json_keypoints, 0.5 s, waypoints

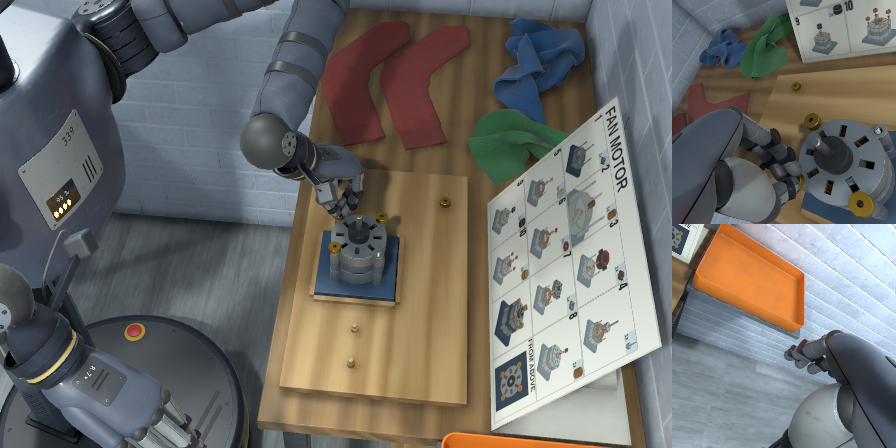R 403 -272 278, 0 0 -100, 100 0 0, 96, tips 15 -12 123, 21 106 124, 4 106 125, -13 107 122, -28 104 102. L 425 206 121, 1 0 -100, -50 -87 0, 0, tips 15 -41 122, 24 -53 124, 6 -57 125, -10 -42 56, -22 -42 51. Camera 721 -523 1049, -24 58 -78, 92 38 0
{"right": {"points": [403.1, -271.6, 397.7, 345.1, -271.6, 277.7, 461.1, -271.6, 277.7], "thumb": [14.9, -12.0, 123.1], "index": [21.1, 105.6, 124.2], "middle": [3.9, 106.3, 125.3], "ring": [-12.5, 106.7, 121.6], "little": [-28.1, 104.4, 102.2]}, "left": {"points": [423.9, 205.7, 240.5, 419.6, 196.9, 120.5, 429.6, 214.2, 120.5], "thumb": [15.5, -40.6, 122.5], "index": [23.8, -53.4, 124.1], "middle": [6.3, -57.1, 125.0], "ring": [-10.1, -42.0, 56.3], "little": [-21.9, -41.7, 51.3]}}

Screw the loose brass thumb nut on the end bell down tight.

{"right": {"points": [404.3, -271.3, 397.2, 346.2, -271.3, 277.2, 462.2, -271.4, 277.1]}, "left": {"points": [425.0, 206.9, 230.2, 416.0, 201.0, 110.3, 433.2, 211.2, 110.2], "thumb": [18.4, -65.4, 109.6], "index": [20.7, -41.3, 118.3], "middle": [5.3, -43.1, 117.1], "ring": [-10.6, -41.6, 56.4], "little": [-21.6, -41.8, 51.0]}}
